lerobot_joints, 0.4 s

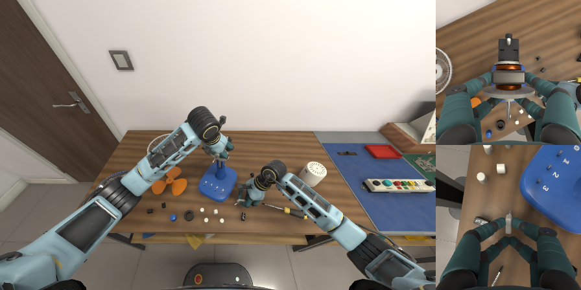R joints 17 34 -39 106 -126 86 -149, 391 -117 51, -6 34 -94, 98 17 0, 5, tips 18 -10 131, 19 11 130, -19 7 131, -19 -4 131. L joints 48 11 -49 101 35 -101 120, 513 -7 242, 36 -19 -91, -47 -88 0, 46, tips 19 31 130, 19 -31 131, -19 -16 128, -19 17 128. Torso joints 781. Base. Head 0 47. Camera 135 -2 681, 68 0 -73, 0 -100 0
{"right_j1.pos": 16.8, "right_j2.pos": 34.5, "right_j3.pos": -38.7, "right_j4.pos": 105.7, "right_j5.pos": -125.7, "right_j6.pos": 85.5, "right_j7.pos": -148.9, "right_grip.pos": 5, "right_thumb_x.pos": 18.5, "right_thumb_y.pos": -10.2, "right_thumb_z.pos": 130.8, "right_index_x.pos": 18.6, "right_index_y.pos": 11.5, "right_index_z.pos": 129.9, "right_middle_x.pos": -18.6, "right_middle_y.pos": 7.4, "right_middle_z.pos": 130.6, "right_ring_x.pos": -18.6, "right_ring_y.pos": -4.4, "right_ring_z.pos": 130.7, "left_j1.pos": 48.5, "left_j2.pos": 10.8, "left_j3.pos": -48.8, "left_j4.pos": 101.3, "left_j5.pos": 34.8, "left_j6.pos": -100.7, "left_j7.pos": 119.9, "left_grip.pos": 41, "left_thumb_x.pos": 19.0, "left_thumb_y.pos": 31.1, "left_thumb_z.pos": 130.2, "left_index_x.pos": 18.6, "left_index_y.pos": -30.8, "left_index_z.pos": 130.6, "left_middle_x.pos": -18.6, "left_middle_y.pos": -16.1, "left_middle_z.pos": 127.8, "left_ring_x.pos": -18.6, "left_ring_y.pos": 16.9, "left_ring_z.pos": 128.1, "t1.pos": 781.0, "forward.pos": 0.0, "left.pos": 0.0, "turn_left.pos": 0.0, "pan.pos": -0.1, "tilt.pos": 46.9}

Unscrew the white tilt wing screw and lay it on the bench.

{"right_j1.pos": 15.0, "right_j2.pos": 36.1, "right_j3.pos": -36.8, "right_j4.pos": 102.9, "right_j5.pos": -124.7, "right_j6.pos": 83.2, "right_j7.pos": -153.4, "right_grip.pos": 0, "right_thumb_x.pos": 18.5, "right_thumb_y.pos": -5.2, "right_thumb_z.pos": 128.5, "right_index_x.pos": 18.6, "right_index_y.pos": 4.7, "right_index_z.pos": 127.1, "right_middle_x.pos": -18.6, "right_middle_y.pos": 0.3, "right_middle_z.pos": 127.4, "right_ring_x.pos": -18.6, "right_ring_y.pos": 3.7, "right_ring_z.pos": 126.7, "left_j1.pos": 48.3, "left_j2.pos": 11.0, "left_j3.pos": -48.8, "left_j4.pos": 101.8, "left_j5.pos": 34.8, "left_j6.pos": -100.8, "left_j7.pos": 120.0, "left_grip.pos": 27, "left_thumb_x.pos": 18.8, "left_thumb_y.pos": 7.3, "left_thumb_z.pos": 123.2, "left_index_x.pos": 16.6, "left_index_y.pos": 4.1, "left_index_z.pos": 116.6, "left_middle_x.pos": -20.6, "left_middle_y.pos": 0.0, "left_middle_z.pos": 120.7, "left_ring_x.pos": -20.6, "left_ring_y.pos": 0.9, "left_ring_z.pos": 121.2, "t1.pos": 780.6, "forward.pos": 0.0, "left.pos": -0.1, "turn_left.pos": 0.0, "pan.pos": -0.1, "tilt.pos": 46.9}
